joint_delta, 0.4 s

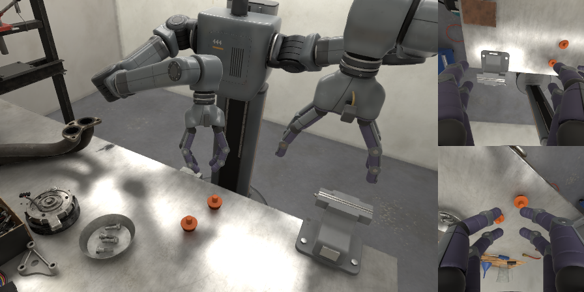R joints 66 21 -60 105 -121 100 128, 541 98 147, 29 17 -94, -53 85 0, 33, tips 22 -26 176, 22 26 176, -22 26 176, -22 -25 176. L joints 132 59 -117 75 -73 105 -77, 620 397 341, 0 0 -100, 0 -100 0, 151, tips 22 88 176, 22 -88 176, -22 -88 176, -22 88 176. Torso joints 652. Camera 1132 347 682, -76 -27 -59, -38 92 7

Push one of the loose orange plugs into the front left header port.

R498432464416458457495499t500500500i500500500m500500500r500500500 L500500500500501500500500
